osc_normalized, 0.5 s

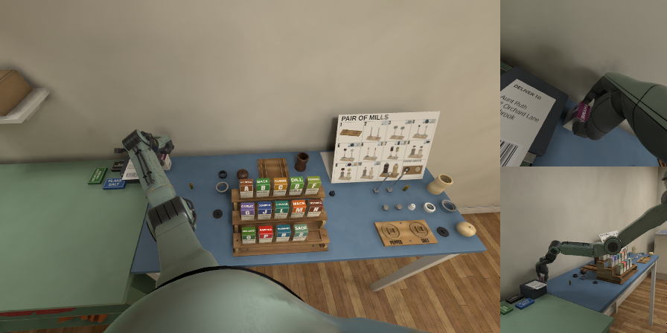R 865 106 69, 5 -2 -100, 92 -39 5, 25, tips 20 25 148, 20 87 150, 8 52 89, -13 48 79. Base. Head -21 50. Camera 102 -27 808, 60 -22 -77, -35 -94 0

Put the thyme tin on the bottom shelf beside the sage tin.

[0.001, -0.001, -0.010, 0.000, 0.000, 0.000, 0.86, 0.016, 0.202, -0.057, 0.028, -0.198, -0.062, 0.001, 0.003, -0.029, 0.000, 0.002, -0.020, 0.000, 0.000, 0.000, 0.000, 0.000]
